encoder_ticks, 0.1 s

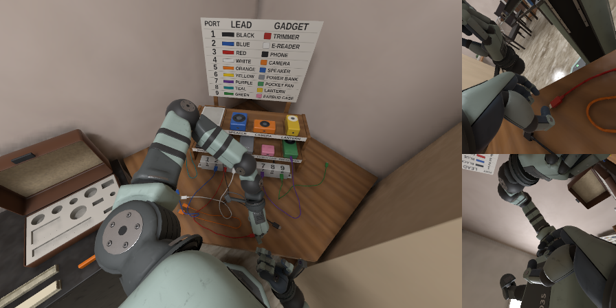R joints -6 29 130 111 23 -64 29, 229 7 1012, 12 1 99, -20 98 1, 14, tips 15 21 91, 14 58 92, 6 36 62, -9 34 55. L joints 101 41 53 124 33 -16 -134, 294 93 841, 2 -1 -100, 55 83 0, 15, tips 14 -20 90, 14 -59 91, 5 -37 62, -8 -33 55. Torso joints 735. Base. Head 40 49. Camera 111 51 1465, 50 42 -76, 64 -77 0
1984,2372,3522,3313,2307,1318,2378,14,15,21,91,14,58,92,6,36,62,-9,34,55,3195,2515,2648,3462,2426,1863,520,15,14,-20,90,14,-59,91,5,-37,62,-8,-33,55,735,0,0,2048,2504,2610

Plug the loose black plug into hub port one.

1984,2372,3523,3312,2307,1318,2378,14,15,20,91,14,57,92,6,37,62,-9,34,54,3211,2481,2649,3428,2421,1818,428,15,14,-21,91,14,-59,91,5,-37,62,-8,-33,56,735,0,0,2048,2503,2610
